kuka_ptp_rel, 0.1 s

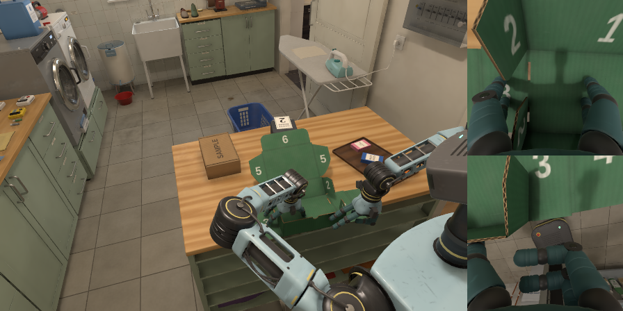R joints 111 46 -116 132 -87 67 13, 347 -113 927, 3 9 -100, -36 -93 -9, 52, tips 19 -90 117, 19 -21 85, -19 -21 85, -19 -92 115. L joints 105 28 -117 100 -94 61 -26, 512 76 909, 26 -5 -96, -18 -98 0, 112, tips 18 66 131, 19 -66 131, -19 -67 130, -19 68 131. Torso joints 683. Base. Camera -93 470 1756, 74 -27 -62, -40 -91 -8

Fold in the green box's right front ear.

R: PTP_REL {A1 0.59, A2 0.98, A3 0.28, A4 0.93, A5 1.19, A6 0.98, A7 -0.78}
R: GRIP(49.3)
R: SET_thumb({thumb_x -0.1, thumb_y -0.5, thumb_z -1.0})
L: SET_ring({ring_x 0.0, ring_y -1.0, ring_z 0.1})
